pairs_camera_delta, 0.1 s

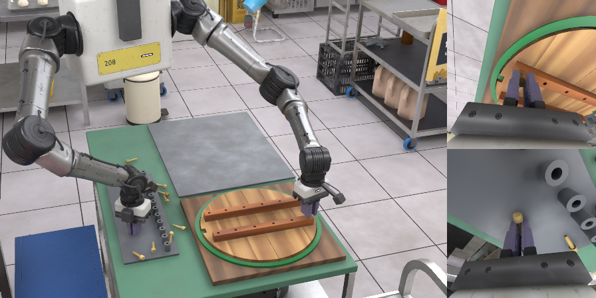R -267 240 1793, -1 86 51, 95 18 -27, 6. L 254 181 1774, -2 86 51, -85 26 -46, 11. Base. Camera 1982, 1 -86 -51

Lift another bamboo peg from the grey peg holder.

R: position x=+0 y=+0 z=+0 rotation rx=+0.1 ry=+0.0 rz=+0.0 grip=-5 | L: position x=-1 y=+2 z=+1 rotation rx=-0.1 ry=+0.0 rz=+0.0 grip=+13 | base forward=+0 left=+0 turn_left=+0.0
